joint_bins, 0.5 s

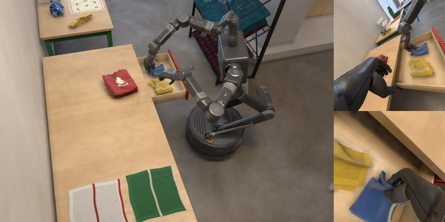R joints 103 30 -120 74 94 -52 29, 580 -190 688, -41 -11 -91, 87 25 -42, 4, tips 17 39 123, 21 59 125, 4 58 125, -13 55 122, -27 56 109. L joints 96 64 -75 124 80 -54 20, 481 152 922, 15 -15 -98, -70 68 -21, 40, tips 15 -20 124, 21 -74 125, 4 -75 125, -13 -75 121, -27 -77 109. Torso joints 172. Base. Camera 594 1566 2383, -6 -62 -78, -100 2 6

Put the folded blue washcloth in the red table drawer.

128 127 129 127 126 131 129 60 127 114 131 128 138 130 128 135 129 128 136 128 128 136 128 128 128 128 128 128 128 128 106 128 128 128 128 128 128 128 128 128 128 128 128 128 128 128 128 128 128 128
